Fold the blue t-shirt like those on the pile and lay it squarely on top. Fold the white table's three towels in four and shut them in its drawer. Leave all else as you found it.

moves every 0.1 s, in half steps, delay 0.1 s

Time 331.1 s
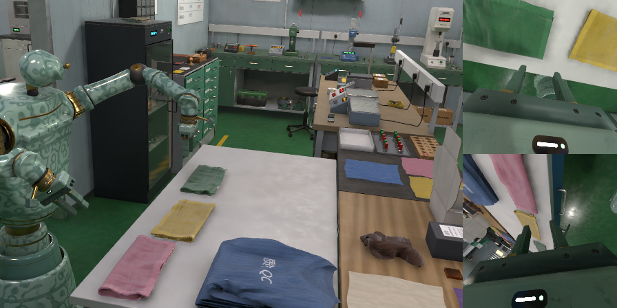C519 R395659559559576527420558514039e299617508 L464656688500600499479499402054e407586730

B494507500
hold
hold
hold
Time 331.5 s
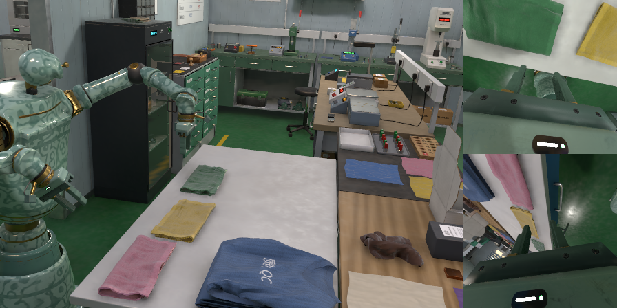C519 R392660563559576527420558514039e297617513 L462656693500600499479499402054e405586734

hold
hold
hold
R498508504500500497500
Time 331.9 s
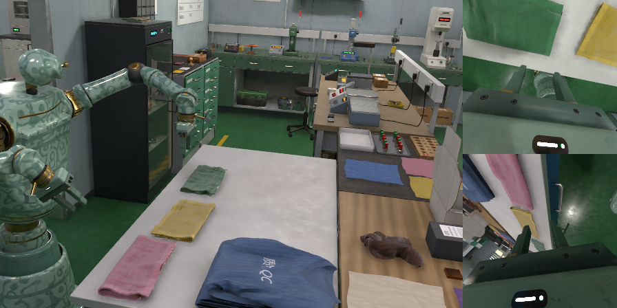C519 R392660563559576527419558514039e297617513 L462656693500600499479499402054e405586734

R498520510
R498530513500500494500
R501526510500500494500
R498514504
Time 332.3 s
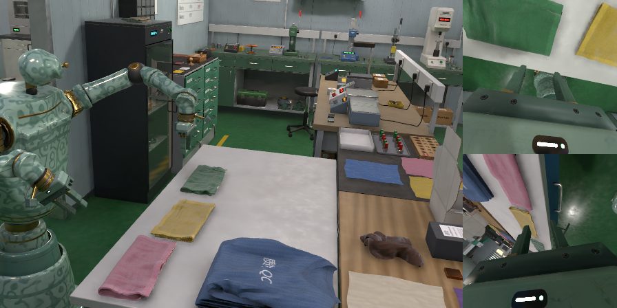C519 R392663564561575527421559514039e297617513 L462656693500600500479500402054e405586734

hold
hold
R500500500
R500502500500500500491
